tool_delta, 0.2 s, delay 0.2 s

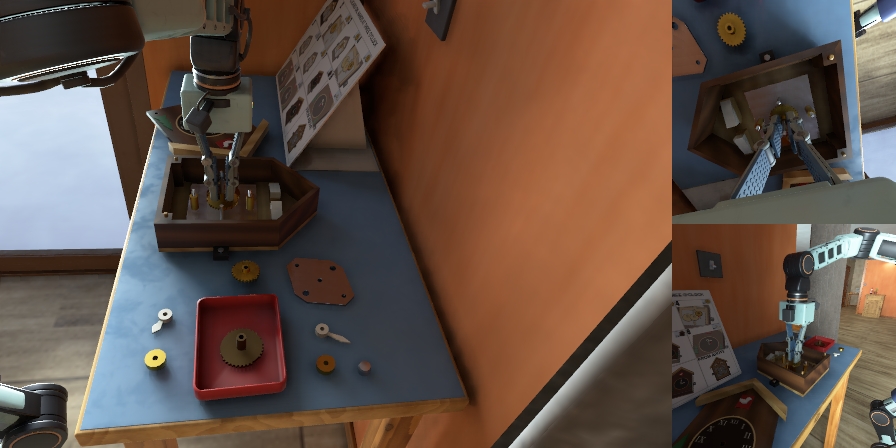R -129 480 607, 0 100 0, -99 0 -14, 11. Camera 540, 9 66 75, 99 -13 0

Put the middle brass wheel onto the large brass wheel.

R500500509500500500489
